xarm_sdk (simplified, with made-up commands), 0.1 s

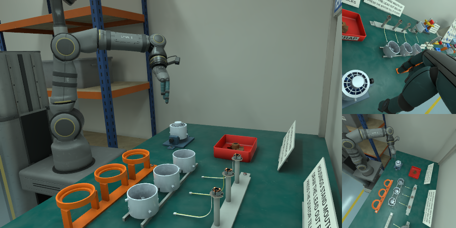R 386 138 168, 1 1 -100, 46 -89 0, 41, tips 12 3 104, 13 76 106, 5 37 62. Base. Camera 708 -622 313, -36 90 -24, 93 36 -6
arm.set_servo_cartesian([386.5, 138.2, 167.8, -179.9, -0.5, 27.6])
arm.set_gripper_position(429)
arm.move_thumb(12.3, 3.0, 104.3)
arm.move_index(12.8, 75.8, 105.7)
arm.move_middle(5.4, 36.7, 61.6)
base.move(0.0, 0.0, 0.0)

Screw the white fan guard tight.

arm.set_servo_cartesian([381.6, 136.3, 173.6, -179.9, -0.2, 27.8])
arm.set_gripper_position(426)
arm.move_thumb(12.2, 2.9, 104.0)
arm.move_index(12.4, 75.7, 105.8)
arm.move_middle(5.4, 36.9, 61.6)
